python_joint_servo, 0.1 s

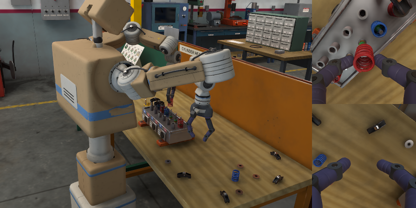R joints 128 58 -124 133 -76 14 50, 288 -351 199, 0 1 -100, -36 93 1, 37, tips 0 -27 146, 0 26 146. L joints 112 -11 -121 62 -68 35 20, 441 48 199, 0 1 -100, 81 59 0, 25, tips 0 21 146, 0 -20 146. Torso joints 596. Base. Camera -455 -1112 750, 53 76 -37, 83 -56 3
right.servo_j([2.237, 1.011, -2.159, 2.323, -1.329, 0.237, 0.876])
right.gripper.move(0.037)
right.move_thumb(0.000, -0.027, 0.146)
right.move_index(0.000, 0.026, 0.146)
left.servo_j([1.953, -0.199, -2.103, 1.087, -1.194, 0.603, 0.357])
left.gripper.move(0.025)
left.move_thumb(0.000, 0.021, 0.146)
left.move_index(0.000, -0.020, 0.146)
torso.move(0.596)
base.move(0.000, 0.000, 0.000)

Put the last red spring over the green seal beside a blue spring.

right.servo_j([2.236, 1.008, -2.157, 2.324, -1.328, 0.238, 0.878])
right.gripper.move(0.036)
right.move_index(0.000, 0.025, 0.146)
left.servo_j([1.929, -0.232, -2.112, 1.048, -1.182, 0.598, 0.362])
left.gripper.move(0.010)
left.move_thumb(0.000, 0.013, 0.143)
left.move_index(0.000, -0.007, 0.142)
